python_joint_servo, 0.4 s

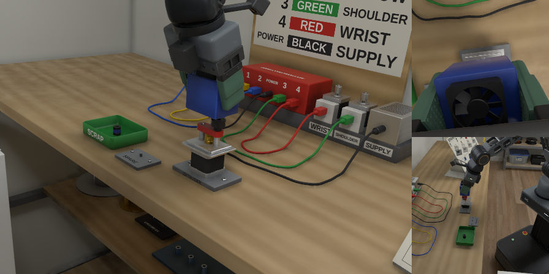R joints 12 23 96 -12 40 31, 578 -132 1018, 33 -21 -92, -56 -83 -2, 62. Torso joints 486. Camera -60 -227 1193, 92 15 -36, 18 -98 7
arm.servo_j([0.201, 0.399, 1.682, -0.214, 0.699, 0.541])
arm.gripper.move(0.062)
torso.move(0.486)

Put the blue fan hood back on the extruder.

arm.servo_j([0.200, 0.406, 1.684, -0.215, 0.694, 0.542])
arm.gripper.move(0.052)
